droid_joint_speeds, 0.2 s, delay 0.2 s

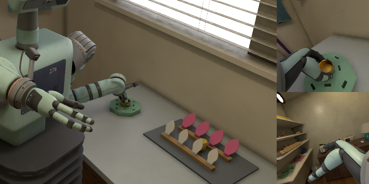R joints -2 107 37 136 70 -59 155, 441 -254 534, 67 64 -38, 73 -66 17, 81, tips 13 -10 103, 18 89 104, 3 90 105. L joints -26 -1 57 121 17 -94 126, 13 621 43, 26 37 -89, 81 -58 0, 41, tips 13 -12 104, 17 -66 105, 4 -66 105. Torso joints 284. Base. Camera 852 -786 937, -43 78 -46, 85 52 9

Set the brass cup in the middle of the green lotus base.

[0.00, 0.01, 0.00, 0.00, 0.00, 0.00, 0.01, 0.00, 0.000, 0.000, 0.000, 0.000, 0.000, 0.000, 0.000, 0.000, 0.000, 0.02, 0.01, 0.05, 0.06, 0.07, -0.10, -0.02, 0.67, 0.000, 0.000, 0.000, 0.000, 0.000, 0.000, 0.000, 0.000, 0.000, 0.000, 0.000, 0.000, 0.00]
